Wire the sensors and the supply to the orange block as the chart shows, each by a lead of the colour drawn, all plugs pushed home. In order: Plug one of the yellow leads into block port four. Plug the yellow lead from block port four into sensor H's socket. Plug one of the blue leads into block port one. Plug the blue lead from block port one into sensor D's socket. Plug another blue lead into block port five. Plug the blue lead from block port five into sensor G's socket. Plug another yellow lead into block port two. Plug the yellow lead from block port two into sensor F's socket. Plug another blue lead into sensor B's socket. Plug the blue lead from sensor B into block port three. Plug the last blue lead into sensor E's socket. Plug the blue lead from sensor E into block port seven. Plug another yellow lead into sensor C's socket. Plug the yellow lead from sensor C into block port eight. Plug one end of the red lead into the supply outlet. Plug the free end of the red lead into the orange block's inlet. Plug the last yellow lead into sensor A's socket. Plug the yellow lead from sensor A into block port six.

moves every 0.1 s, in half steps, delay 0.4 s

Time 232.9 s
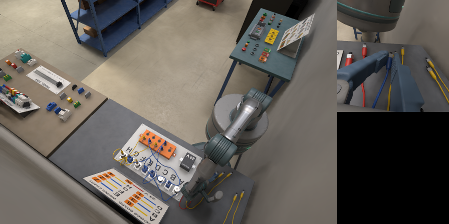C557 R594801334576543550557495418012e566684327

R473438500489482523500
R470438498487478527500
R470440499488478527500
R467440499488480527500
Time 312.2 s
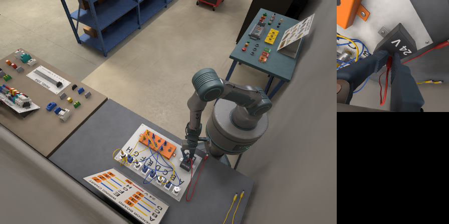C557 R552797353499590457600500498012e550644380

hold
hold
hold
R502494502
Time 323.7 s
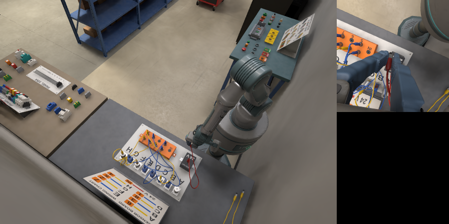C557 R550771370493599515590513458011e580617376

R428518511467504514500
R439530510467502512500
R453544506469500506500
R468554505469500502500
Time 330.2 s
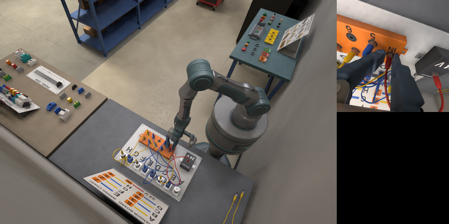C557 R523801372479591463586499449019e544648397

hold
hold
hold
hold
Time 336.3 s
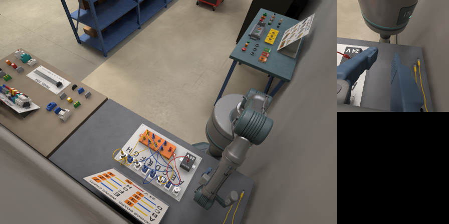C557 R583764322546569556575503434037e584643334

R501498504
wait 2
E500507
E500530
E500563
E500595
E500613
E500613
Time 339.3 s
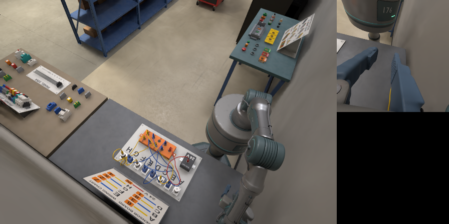C557 R613776302551554567581498441037e599666314

R514558496
R508530499
hold
hold
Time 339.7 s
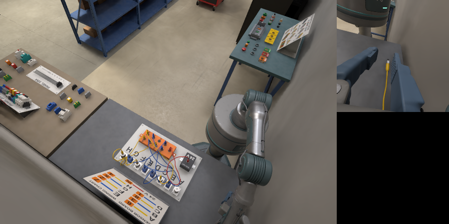C557 R618794298559542569577495436037e598691308

hold
hold
hold
hold
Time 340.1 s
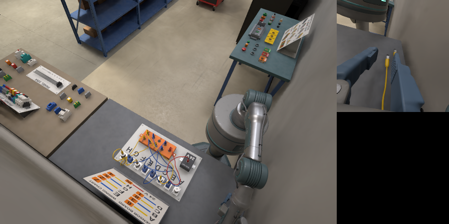C557 R619798298560542568576495436037e598694308

hold
R512508513500498500486
R521520524
R527528530500498500500
R526528526
R518526519
R507526508
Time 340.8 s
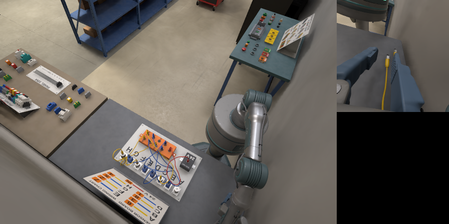C557 R621800299560542569577495436036e599695308

R501522502
R501516502
R500510504
R500506504
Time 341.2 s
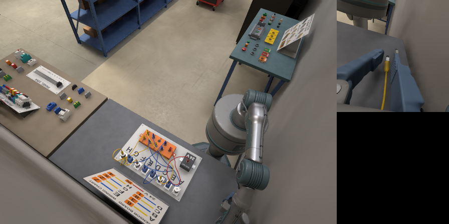C557 R625806303559542569577495437023e601698307

R499502503
hold
hold
R501498504500498500476
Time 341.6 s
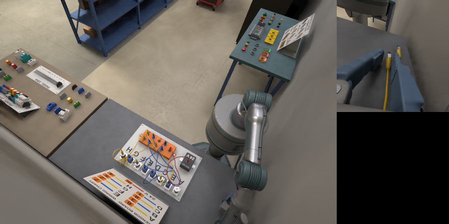C557 R624809303559542569577495437023e600701307

hold
hold
hold
hold
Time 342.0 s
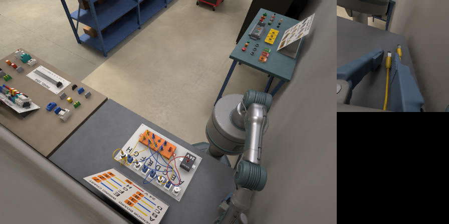C557 R624809303559542569577495437023e601701307

hold
R501496502
R501486502
R501474504
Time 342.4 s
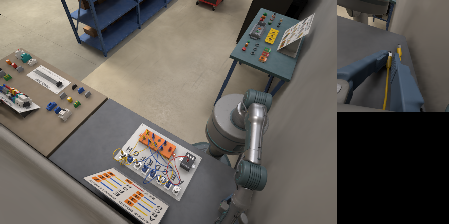C557 R624809303559542569578495437012e601702307

R501456504
R503446503
R503460501
R501482502
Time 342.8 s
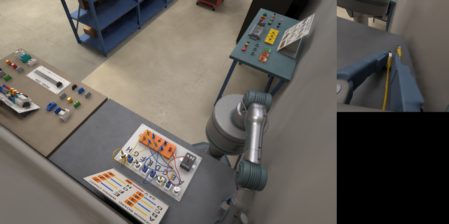C557 R624807303559542569578495437012e601699307

hold
R501498502
hold
R501494504
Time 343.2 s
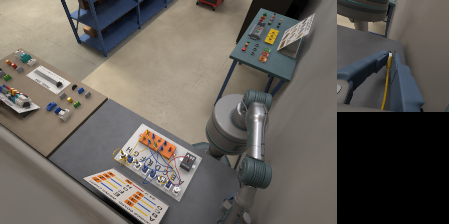C557 R624800303559542569578495437012e601692307

R495476504497502503500
R487458505494502507500
R482448503488496513500
R480450505486490522500
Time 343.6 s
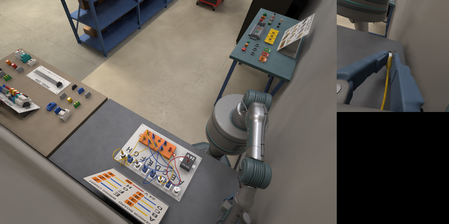C557 R624800303559542569578495437012e601692307

R480452504480486526500
R476452503479486527500
R471454503478486527500
R466456504477488526500
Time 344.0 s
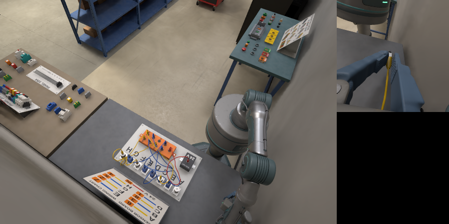C557 R621791304553552567579498439012e601678310

R464458504476488525500
R459460505476490525500
R455462506475490523500
R450464506473490524500
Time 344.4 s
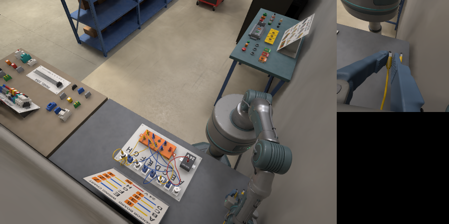C557 R615782304536570561584504446012e606658316

R444470508473492524500
R439474506473494524500
R431480509471494522500
R426484509471494522500
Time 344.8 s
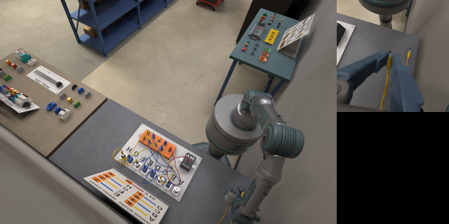C557 R605775305519585549587509451012e608641325

R423490510471494522500
R420494509471496521500
R414496510470496519500
R412498510467498519500
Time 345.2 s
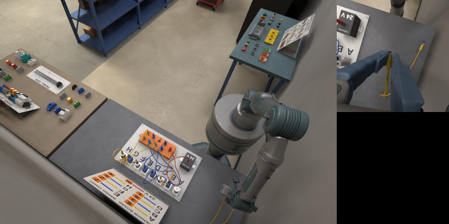C557 R591772306503595531587512453012e606630335

R410498511467498518500
R410496510465500516500
R410496510466500513500
R408498511465502512500
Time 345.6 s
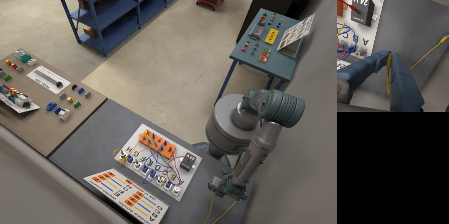C557 R573771307490599510587513452012e601625344

R407504511463502508500
R405512513462502506500
R416526511466502502500
R432538508471500499500
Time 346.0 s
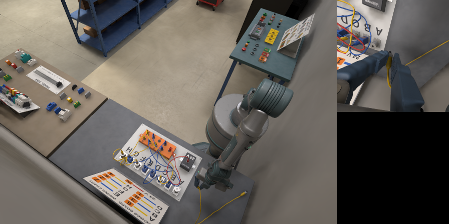C557 R555771309481597486586509449012e592623352

R456552506476500496500
R472558503480498494500
R483552503488500496500
R492540505
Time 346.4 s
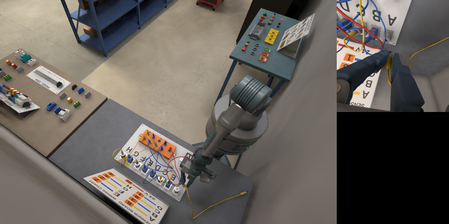C557 R538777310480591464585498448011e577629357

R498520504500502500500
hold
hold
hold
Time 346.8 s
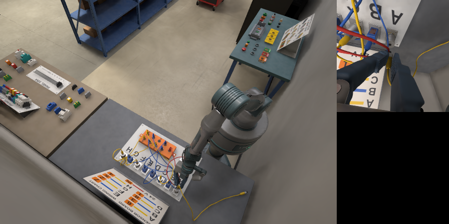C557 R534788311483588455585490449011e566639356

E500498
E500481
E500451
E500417
E500392
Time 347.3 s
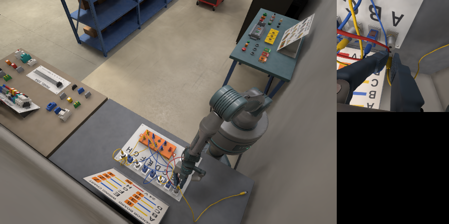C557 R534789311483588456585490448012e565640355

E500384
E500397
E500428
hold
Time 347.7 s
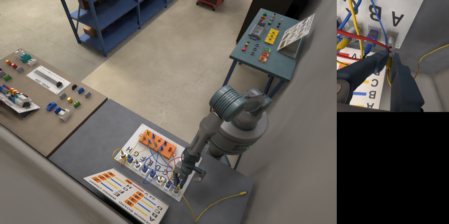C557 R534789311483588456585490448012e565640355

hold
hold
hold
hold
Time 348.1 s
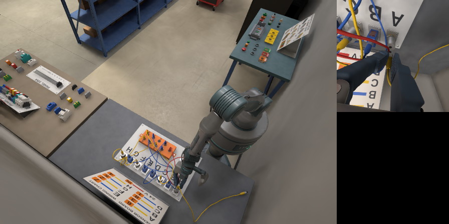C557 R534789311483588456585490448012e565640355

hold
R503508505495500503500
R503518505492500505500
R502520506
R499512503
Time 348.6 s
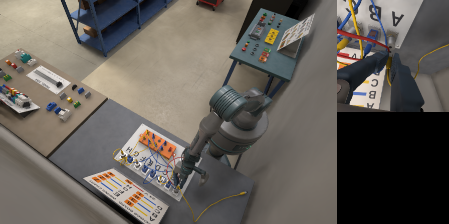C557 R534789311483588456585490448012e565640355

R502506503
R502504503
R501504502
R501504502
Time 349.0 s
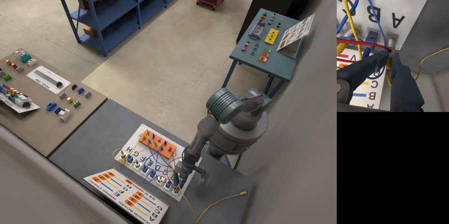C557 R534793311481586453585490449012e563644354

R501504502
hold
hold
hold
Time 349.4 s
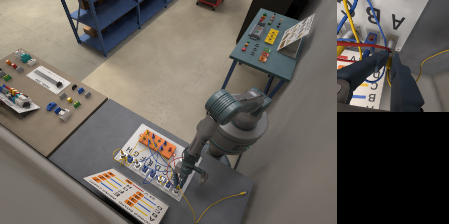C557 R534794311481586453585490449012e562645354

R502506503
R502510503
R503514501
R503516501
R504518500
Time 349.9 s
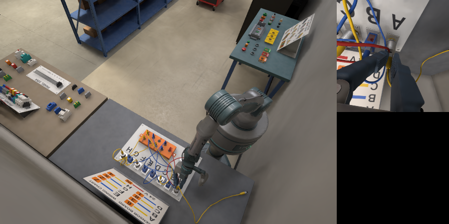C557 R534794311481586452585490449012e562645354

R506518501502500499500
R504514502
hold
R505508504
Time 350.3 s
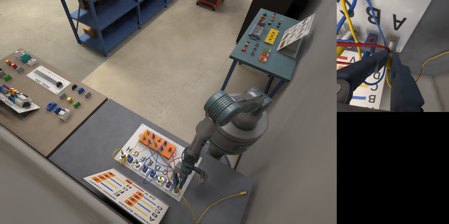C557 R533796311480585452585491449011e561647353

R505504504
R507500503
R508498505
hold
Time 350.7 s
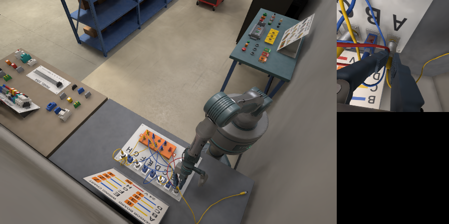C557 R533796311480585452585492449011e561648353

R505496504
hold
hold
R505498504500498500510
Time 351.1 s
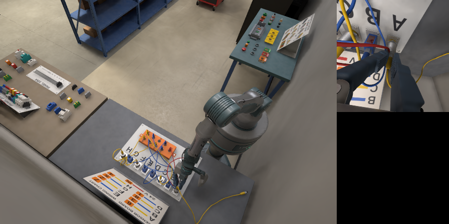C557 R533796311480586453585491448011e561647353

hold
hold
R504496502499500498500
hold
R504494502
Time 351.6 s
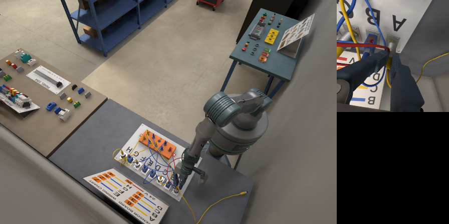C557 R534796311480586453585492449011e561647353

R508490505
R512474511
R516456521501502502500
R520438528508506502500
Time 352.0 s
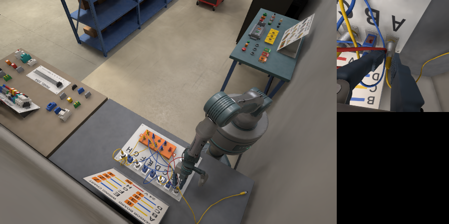C557 R534796311481586453585491449021e561647353

R524426530517508501516
R527420520525510498500
R529426512529512497500
R528448505524510496500
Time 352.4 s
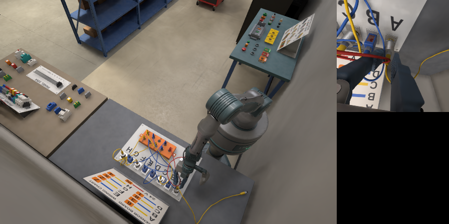C557 R536790314480586454585492448021e566639356

R524472503515506494500
R514486505510506497500
R512486506509504498500
R520486503510504497500
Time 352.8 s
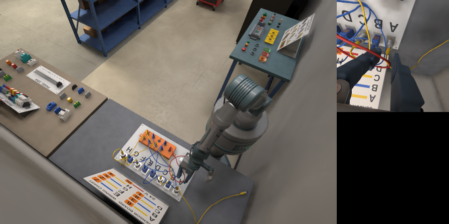C557 R542775317478593470581500441037e581625359

R526486500508502494500
R526488500508502494500
R527486504511504491500
R541484503517508486500
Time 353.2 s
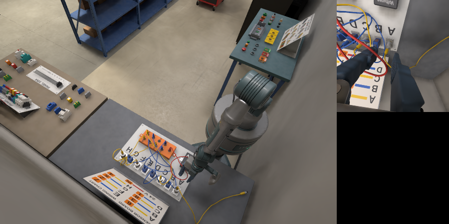C557 R544772318479595478579503438037e585622359

R557482503522510482500
R565486503524510479500
R565490504526512478500
R562492503524512476500
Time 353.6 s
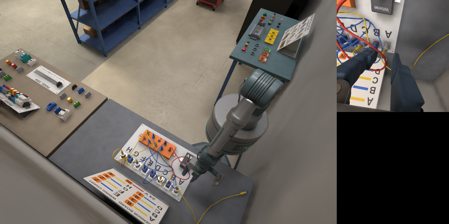C557 R549769318483598486577504436037e590620358

R558494503523512475500
R557496503523512475500
R555496503522512471500
R555496502521512471500
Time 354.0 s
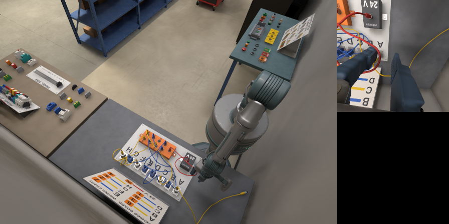C557 R562767318497600504572505431038e594621354

R554496502520512472500
R553496503519510472500
R550494502518510471500
R548494500520512472500
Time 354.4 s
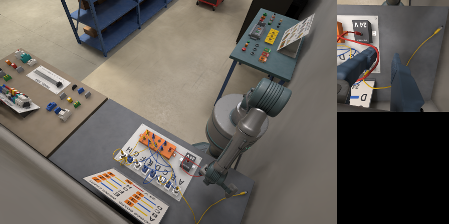C557 R573766318516597519567503426038e593625349

R547494501518510474500
R538496503514508478500
R526496502509506484500
hold
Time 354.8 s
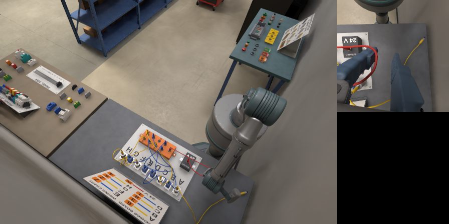C557 R584765318536588530562501421038e590631343

R505496503502502497500
hold
hold
R480486511503496502500
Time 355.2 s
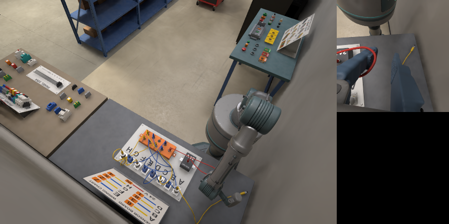C557 R590765317550579535558500418038e588635340

R462476520507494505500
R450468526507492507500
R451470530509492508500
R451468527510492507500
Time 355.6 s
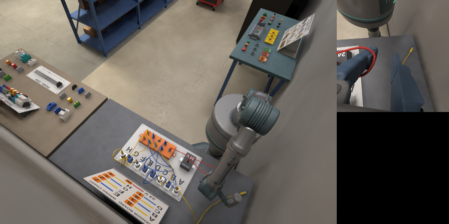C557 R590765318550579536557500418038e587635340

R452468523510492507500
R454460514510490506500
R456450504511488509500
R457444498513486510500
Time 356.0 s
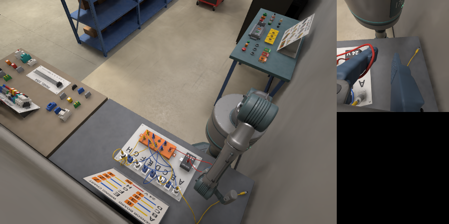C557 R580759322545579543561507421037e585633343

R458444496515486511500
R458444497515488511500
R460448499513490509500
R473466500509492505500
